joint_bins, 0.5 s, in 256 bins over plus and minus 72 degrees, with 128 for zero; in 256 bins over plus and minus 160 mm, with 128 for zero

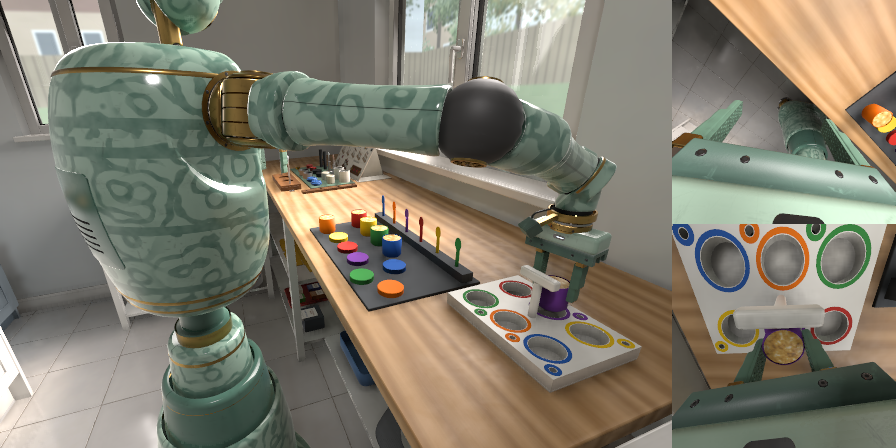R joints 85 83 -102 72 119 -81 31, 382 -628 74, 1 0 -100, 32 95 0, 49. L joints 77 52 -66 104 126 -126 93, 469 278 188, 0 0 -100, 0 -100 0, 110. Torso joints 372. Base. Camera -270 -686 419, 69 63 -36, 66 -75 -4

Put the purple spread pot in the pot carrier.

124 126 127 126 127 134 126 108 128 128 128 128 128 128 128 255 128 128 128 128
